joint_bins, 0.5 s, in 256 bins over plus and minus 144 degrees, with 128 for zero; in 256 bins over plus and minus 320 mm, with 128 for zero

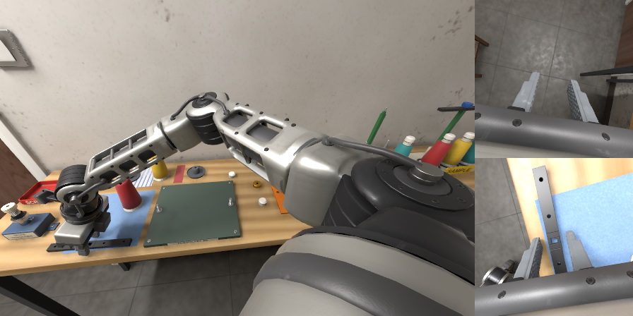R joints 89 19 -111 80 -94 50 21, 541 -32 799, 25 23 -94, 68 -73 0, 36. L joints 127 78 -111 133 -102 100 96, 367 356 1003, 33 33 -88, 71 -71 0, 42. Torso joints 354. Base. Head -52 36. Camera 94 -69 1242, 50 -64 -59, -79 -62 0

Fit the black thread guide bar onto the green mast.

128 128 128 128 128 128 128 0 128 128 128 128 128 128 128 98 128 128 128 128 128 128
